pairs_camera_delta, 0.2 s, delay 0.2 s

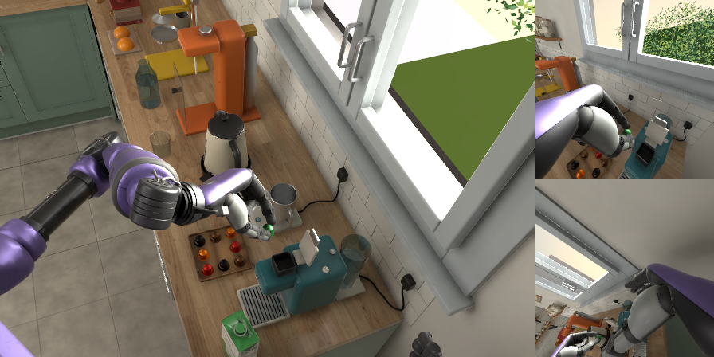R 214 334 845, -48 -62 63, 86 -18 48, 168, tips 26 -18 216, 37 182 218, 7 183 219, -22 184 213, -49 181 180. L -3 116 1172, 54 63 57, -25 76 -60, 6, tips 25 -59 217, 28 -103 219, 12 -79 109, -18 -75 98, -39 -73 89. Camera 1334, 7 -61 -79

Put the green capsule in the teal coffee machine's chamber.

R: position x=+0 y=+0 z=+0 | L: position x=+9 y=+12 z=-1 rotation rx=-0.5 ry=+0.5 rz=+0.1 grip=-6 thumb thumb_x=+1 thumb_y=-10 thumb_z=-3 index index_x=+1 index_y=+10 index_z=-3 middle middle_x=+0 middle_y=+0 middle_z=+0 ring ring_x=-1 ring_y=+0 ring_z=+0 little little_x=+1 little_y=+0 little_z=+0
